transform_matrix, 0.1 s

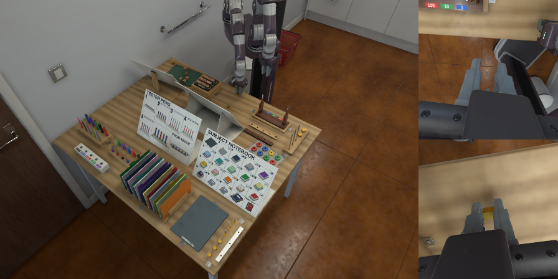R 235 294 39, -1 1 -100, -49 87 1, 18. L 137 431 269, -1 0 -100, 35 -94 -1, 23. Base. Camera 1013 1646 1420, -24 -59 -77, -91 41 -3
right matrix: -0.870 -0.492 -0.011 0.235 -0.492 0.870 0.009 0.294 0.005 0.014 -1.000 0.039; gripper: 0.018
left matrix: 0.938 0.346 -0.012 0.137 0.346 -0.938 0.002 0.431 -0.011 -0.006 -1.000 0.269; gripper: 0.023
base: 0.000 0.000 0.000

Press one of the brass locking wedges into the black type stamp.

right matrix: -0.897 -0.442 -0.010 0.239 -0.442 0.897 0.006 0.290 0.007 0.010 -1.000 0.068; gripper: 0.012
left matrix: 0.938 0.346 -0.013 0.137 0.346 -0.938 0.002 0.431 -0.011 -0.006 -1.000 0.269
